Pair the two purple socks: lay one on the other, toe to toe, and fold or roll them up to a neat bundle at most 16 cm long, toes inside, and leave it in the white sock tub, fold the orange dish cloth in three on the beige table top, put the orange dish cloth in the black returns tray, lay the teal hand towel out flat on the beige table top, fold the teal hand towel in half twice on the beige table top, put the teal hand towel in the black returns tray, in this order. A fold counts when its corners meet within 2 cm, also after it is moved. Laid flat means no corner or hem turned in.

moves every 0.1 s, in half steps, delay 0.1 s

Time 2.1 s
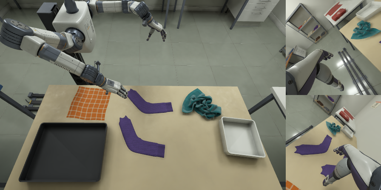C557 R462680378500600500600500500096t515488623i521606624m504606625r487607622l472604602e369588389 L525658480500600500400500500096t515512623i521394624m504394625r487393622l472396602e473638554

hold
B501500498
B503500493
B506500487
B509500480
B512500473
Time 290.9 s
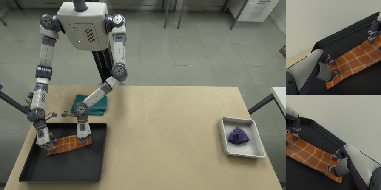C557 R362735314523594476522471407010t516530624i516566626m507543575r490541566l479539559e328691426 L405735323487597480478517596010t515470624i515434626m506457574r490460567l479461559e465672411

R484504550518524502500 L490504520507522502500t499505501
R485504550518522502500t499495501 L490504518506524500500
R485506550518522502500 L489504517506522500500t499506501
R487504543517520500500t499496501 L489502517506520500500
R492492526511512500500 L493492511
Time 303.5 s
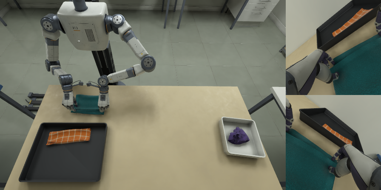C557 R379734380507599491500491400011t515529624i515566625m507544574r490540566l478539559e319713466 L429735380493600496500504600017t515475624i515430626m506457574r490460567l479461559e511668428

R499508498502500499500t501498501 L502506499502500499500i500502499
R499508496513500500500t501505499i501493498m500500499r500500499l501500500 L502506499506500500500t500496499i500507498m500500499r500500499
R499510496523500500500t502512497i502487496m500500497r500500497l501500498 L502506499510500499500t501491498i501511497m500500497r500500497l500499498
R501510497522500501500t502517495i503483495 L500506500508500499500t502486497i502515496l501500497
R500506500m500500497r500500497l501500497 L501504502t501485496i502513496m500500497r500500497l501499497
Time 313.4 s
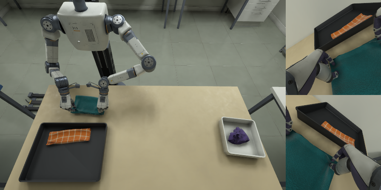C557 R377733377509600501500501400000t515539623i517554624m507545563r490543556l478542551e321712460 L426734378482598500500500600011t515472624i516435625m506457570r490461563l478461559e512667428

R508506506468500500500t503527487 Lt499508501i499492501m500500502r500499502
R506508506466500501500i505475487 Lm500500502
R506508506469500502500t503523490i504478489 Lt499507501m500500502
R505506502479500501500t503518493i503482492 Lt499507501i499494501
R503502497489500500500t503516494i502485494 Lt499504501i499496501
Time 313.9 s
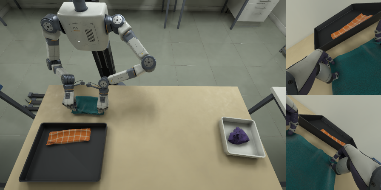C557 R379734378507596472501472404000t514540623i517553624m507545563r490543556l478542551e319715473 L426734378482598500500500600016t515475624i515431625m506457573r490460566l478461560e512667428

R502502493t502511496i501490496m500500502r500499502l500499501 Lt500496500i500503500r500500499l500500499
R500502494497500499500t502501499i500500499m500497505r500499503l501499503 Lt500491498i501509498m500500497r500500497l501500497
R499500492496500499500t502494501i499508501m499499509r500498508l501497506 Lt500490498i501509498
Rt502492501i498510501m499500508r500499505l501498507 Lt500494499i500505499m500500497r500500497l501499497
R500500494496502501500t502490501i498511501 Lt500499500i500501500m500500497r500500497l500500498
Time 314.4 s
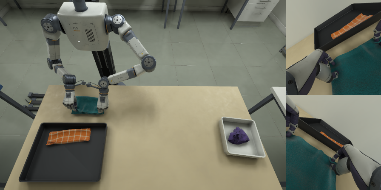C557 R380734376508594466501466406000t514538623i517556624m507543568r490542560l479540554e319715474 L426735378483598500500500600009t515470623i516436624m507457571r490460564l479461557e512667428

R500500494t501488501m500500502r500500502l500500502 Li500500501m500500497l500500498
R501500496496500499500t501488501m500500501l500500501 Lt500501500i500499500m500499498r500499498l500499499
R501498496t501490501i500501500m500500501r500500502 L502504499m500499500r500499500l500499500
R501486496498496501500t501492501e488492489 L502492499t500501501m500500502r500499501l500500501
R499472498503490501500t501493501i500501500r500499501 L503482501i500499501r500500502l500501502
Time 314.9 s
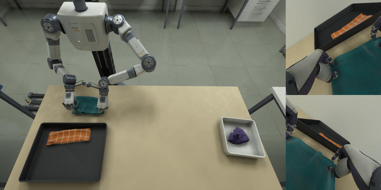C557 R380733375507593463500463407013t515527624i515566625m506544574r490541564l479539559e319715475 L426734378483598500500500600009t515470623i516436624m507456568r490459560l479460555e512667428

R497470499507480502500t500495501r500499501 L503478501t500501501m500500502r500500502
R496476499509470501500t500501500 L504480501m500500502r500500502l500500502
R494480500510464503500t499504500 L504484499
R494484500510462503500i500499500 L504486499t500504500i499497500m500501503r499500502l500500502
R496486499510462503500t500507499i501495499m500500499r500500499l500500499 L504488499m499500502
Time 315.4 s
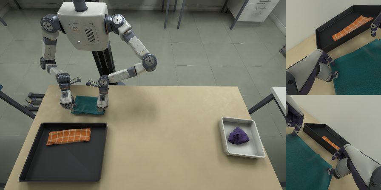C557 R379726375513595471523469408017t515523625i515567625m506544574r490540566l479539559e305706465 L427730378483598500500500600011t515471624i516434625m507457571r490459564l478460558e514665428

R496488499510464505500t500501500i500501500m500499500r500500501l501500500 L504488501m499500502r500500502
R496488501510464505500m500500501r500500501 L504490501t500502500l501500501
R498488501508464506500i499504500m500500501l500500501 L504490501i500499500m500500501
R497488499509462507500 L502492499
R496490499509462507500 L502492499r500501500
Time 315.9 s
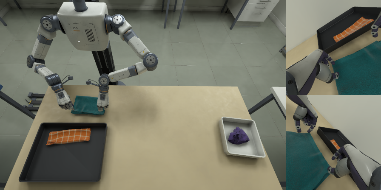C557 R378723376515597483551477417015t515526625i515567625m506544575r490540566l479539559e296696457 L428727378483598500500500600017t515475624i515431625m506457574r490459566l479461559e515663428

R496492501509462507500 L502494499
R499494503507464508500t500499500i500501501 L503494501
R498494501505464509500 L503494501
R498496501505464509500i500501500 L502496499
R498498501505462509500
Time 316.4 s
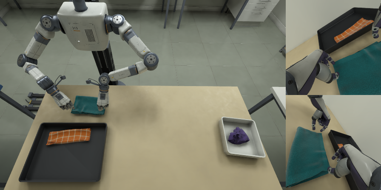C557 R377721376511599494577487438016t515525625i515569626m506544575r490540566l478539560e292686448 L428725378483598500500500600017t515476624i515431625m506457574r490460566l479461560e515663429

R501498502505462509500t500499500i500501500
R501498502503464509500 L500498500
R499498503501464510500t500499500
R496500501502464512500
R498500501502464512500t500499500i500501500
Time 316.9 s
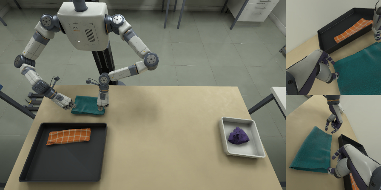C557 R377721377504600500594496467018t515524625i515570626m506544575r490540566l478539560e294682440 L428725378483598500500500600017t515476624i515431625m506457574r490460566l479461560e515662428

R499500503501462510500
R499500503501466508500
R501500502500478506500
hold
hold
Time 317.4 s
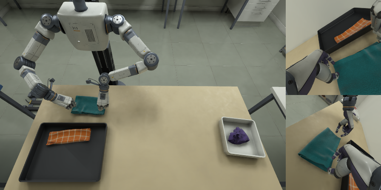C557 R376721377495600500600505496019t515523625i515571626m506544575r490540566l478539560e299679434 L428725378483598500500500600017t515476624i515431625m506457574r490460566l479461560e515662428

hold
R498514488511496494500i500499500
R498526477519490489500t500501500
R500530470524486485500
R500530470523486486500t500502500i500498500
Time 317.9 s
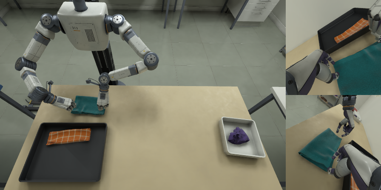C557 R376724375500600509600500501018t515523625i516570626m506544575r490540566l478539560e304681430 L428725378483599500500500600017t515476624i515431625m506457574r490460566l479461560e515662428

R500530477521488488500t500501500i499499500
R500530483518490492500
R500528489511494496500
R500528494504496499500
R499526498
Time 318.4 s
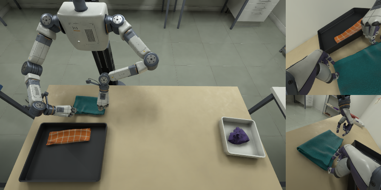C557 R376731371507597525599491509017t515525625i515569626m506544575r490540566l478539560e314682425 L428725378483599500500500600017t515476624i515431625m506457574r490460566l479461560e515662428

R498524501 L500500500
R501516502
hold
R500502500
hold
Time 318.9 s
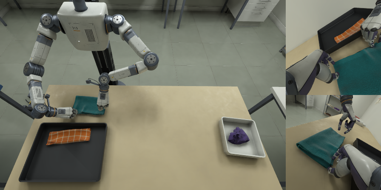C557 R376736370507597525599491510016t515525625i515569626m506543575r490540566l478539560e316683425 L428725378483598500500500600017t515476624i515431625m506457574r490460566l479461560e515662428

R500502500500498500500t500501500i500499500
R501500497493486498500
R503500497488474496500i500498500
R503502497490480489500t500508498i501492498m500500499r500500499l500500499
R502504499495490480500t501515496i502485496m500500497r500500497l501500497
R503504503499496485500t502518495i503482495
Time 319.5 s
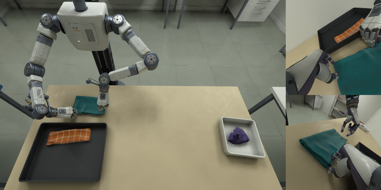C557 R377736370508598520597488523013t515527624i515566625m506543574r490540566l478539560e318683424 L429725378483598500500500600017t515476624i515431625m506457574r490460566l479461560e515662429

R505500502t501513496i502487496m500500497r500500497l501501497
R509498501497500510500i501492497m500500497r500500497l501501497
R511496502495500521500t501509497i501491497m500500497r500500497
R511494502493498523500m500500497r500500497l500500498
R510496503493498523500t501510497i502490497m500500497r500500497l500500498
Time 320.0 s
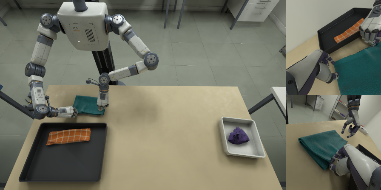C557 R378736370507598518596489525000t516539621i517555623m506544569r490540561l479540555e318683424 L428725378483598500500500600017t515476624i515431625m506457574r490460566l479461560e515662429

R510498503495498521500t501511497m500500497l500500498e500484487
R509498501496500518500i502489496m500500497r500501497l500501498
Rt501512496m500500497
R503498501499500503500t501513496i502488496l500501499
R500492500m500501498r499501499l500501499
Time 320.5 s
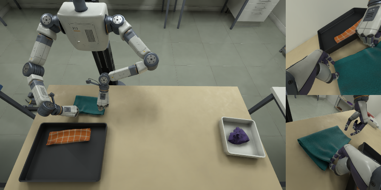C557 R380735370490599514596506526000t516538622i517555623m507544565r491541557l479541552e318680421 L428725378483598500500500600017t515476624i515431625m506457574r490460566l479461560e515663428

R500484500i501487495
Rt500514495i501486494r499501499
Rr500502499
R500500500
hold
hold
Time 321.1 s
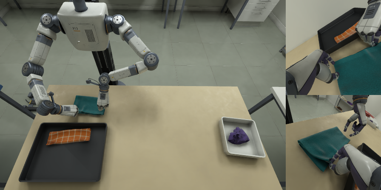C557 R380733370490599514596506526000t516539623i517554624m507545563r490543556l478542551e318679421 L428725378483598500500500600017t515476624i515431625m506457574r490460566l479461560e515663428

R492500503
R484500503
R482500502
R482502502
R484506503
R485508505
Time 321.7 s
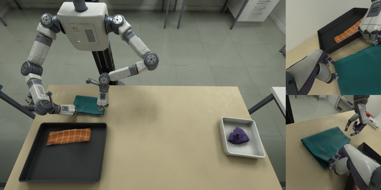C557 R377733371490599513596506526000t516539623i517554624m507545563r490543556l478542551e315679422 L428725378483598500500500600017t515476624i515431625m506457574r490460566l479461560e515663428

hold
R496502501
hold
hold
R497500503
R494500506501500502500
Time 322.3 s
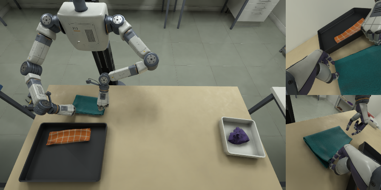C557 R375734372490599514596506526000t516539623i517554624m507545563r490543556l478542551e314680423 L428725378483598500500500600017t515476624i515431625m506457574r490460566l479461560e515663428

R494504506498500507500
R497506503496500512500
R498504501
R496502499
R494500500t500510497i501491497m500500502r500499502l500499501
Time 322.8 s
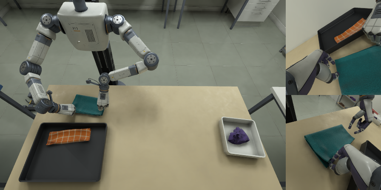C557 R373735373485598512596512526000t516538623i517554624m507545563r490543556l478542551e313680424 L429725378483598500500500600017t515476624i515431625m506457574r490460566l479461560e515663428

R493500498t499500500i500501500m500500504r500499503l501498506
R495500498t499494501i499507501m500498508r500498508l501498505
R495500498501500497500t500490501i499510501m500499509r500499505l500499503
R494500500t500490501i499510501l500500502
R494500500i499510501m500500502r500500502l500500502
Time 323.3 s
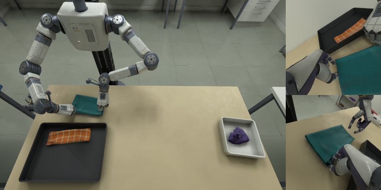C557 R372735372486598512596511526006t515531624i516562625m507543572r490541563l478539556e312679424 L428725378483598500500500600017t515476624i515431625m506457574r490460566l479461560e515663428

R495500498t500496500i499509500m500500501
R495498498t500498500i499507500r500500502l500500502
R496488495
R499478490499502498500r500499501
R499472490497508499500i500499500r500499501l501500501
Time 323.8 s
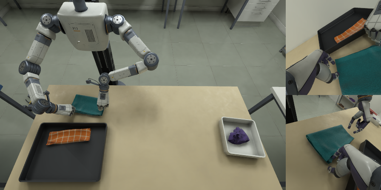C557 R370733372486598512596510526016t515526624i515572625m507543574r490541565l478539559e312679424 L428725378483598500500500600017t515476624i515431625m506457574r490460566l479461560e515663428

R497468491496516499500i500496500
R497464492493522498500
R496464495490526497500i500497500
R494466496489528498500i500498500
R496468495489528500500
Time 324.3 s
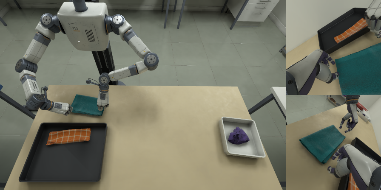C557 R370723369490599508599510505015t515526624i515568625m507543574r490540566l479539560e304677427 L428725378483598500500500600017t515476624i515431625m506457574r490460566l479461560e515663428

R499480498494518500500
hold
hold
hold
hold
R501502502499516498500t500501500i500499500
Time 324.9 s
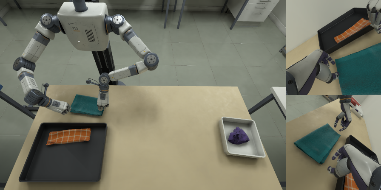C557 R370721369490599506599510497015t515526624i515568625m507543574r490540566l479539560e302677428 L428725378483598500500500600017t515476624i515431625m506457574r490460566l479461560e515663428

R501502504499530498500e479500518
R501504508501538497500
R503504508501538496500t500501500i500499500
R503504508499538496500
R503502508499538496500
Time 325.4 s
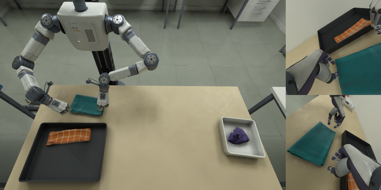C557 R370722370494600508596508473013t515527624i515567625m507543574r490540566l479539560e298677433 L428725378483598500500500600017t515476624i515431625m506457574r490460566l479461560e515662429

R503504508499538496500
R503504508499538496500
R503504508499538496500
R503504508499538498500t500501500i500499500
R502502506497538499500
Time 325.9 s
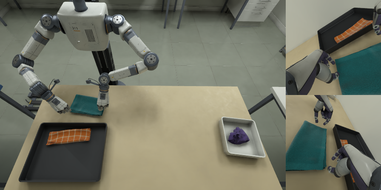C557 R371723372500600508581504441013t515527624i515567625m507543574r490540566l479539560e293680439 L428725378483598500500500600017t515476624i515431625m506457574r490460566l479461560e515662429

R503504508497538497500t500501500
R503504508499538496500
R503504509499538498500
R503504508497536499500
R503504508497538499500
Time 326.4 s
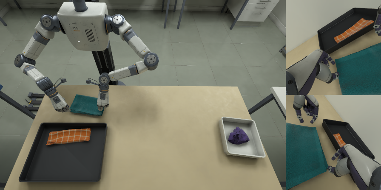C557 R372723374504600505556502417011t515528624i515566625m507543574r490540566l479539560e292684444 L428725378483598500500500600017t515476624i515431625m506457574r490460566l479461560e515662429

R503504508497538499500
R503504509497538499500t500501500i500499500
R503504509497538499500
R505506507497538499500
R505506507496538499500e522522503
